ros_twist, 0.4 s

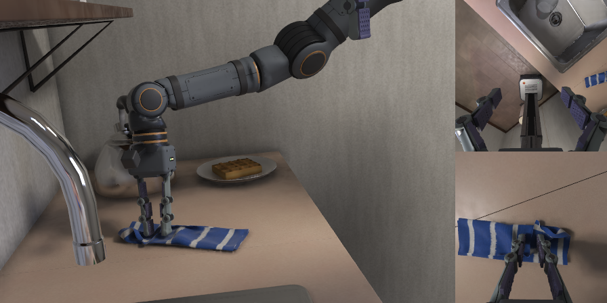R 533 -532 27, 17 14 -98, 42 -91 -5, 22. L 631 -15 358, 0 0 -100, 0 -100 0, 106. Camera 1095 157 394, -72 -64 -26, -65 76 -8

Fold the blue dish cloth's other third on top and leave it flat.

right_twist: {linear: {x: -0.002, y: 0.001, z: 0.000}, angular: {x: 0.00, y: 0.00, z: 0.00}}
right_gripper: {position: 0.000}
left_twist: {linear: {x: 0.000, y: 0.000, z: 0.000}, angular: {x: 0.00, y: 0.00, z: 0.00}}
left_gripper: {position: 0.106}
